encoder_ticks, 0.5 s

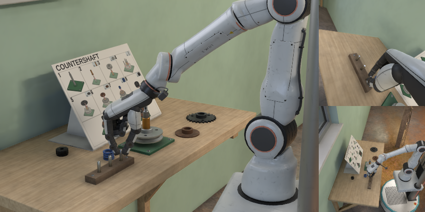R joints 11 -12 138 41 31 -79, 507 13 58, 6 3 -100, 93 35 6, 0, tips 21 54 176, 23 79 178, 9 62 95, -14 58 84, -30 58 76. Torso joints 392. Base. Camera -124 1343 652, 34 -89 -30, -94 -35 -2
2172,1911,3614,2516,2404,1153,0,21,54,176,23,79,178,9,62,95,-14,58,84,-30,58,76,392,0,0,2048

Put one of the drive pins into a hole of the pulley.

2251,1931,3509,2423,2592,1039,0,23,69,170,26,62,172,9,62,90,-14,60,80,-31,59,72,392,0,0,2048
